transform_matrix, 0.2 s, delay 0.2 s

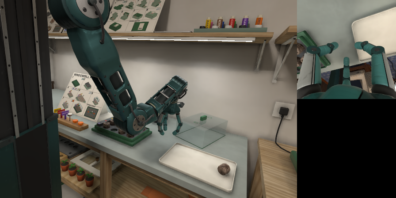R 317 371 86, 1 -5 -100, 31 -95 5, 50, tips 0 -33 152, 29 17 152, -29 17 152. Base. Camera 289 -395 421, -9 97 -24, 99 12 7
matrix: 0.952 0.307 0.007 0.317 0.307 -0.950 -0.051 0.371 -0.009 0.050 -0.999 0.086; gripper: 0.050; thumb: 0.000 -0.033 0.152; index: 0.029 0.017 0.152; middle: -0.029 0.017 0.152
base: 0.000 0.000 0.000

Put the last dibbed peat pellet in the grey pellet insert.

matrix: 1.000 -0.002 -0.004 0.391 -0.003 -0.998 -0.071 0.324 -0.004 0.071 -0.998 0.078; thumb: 0.000 -0.034 0.152; index: 0.029 0.016 0.152; middle: -0.028 0.017 0.152
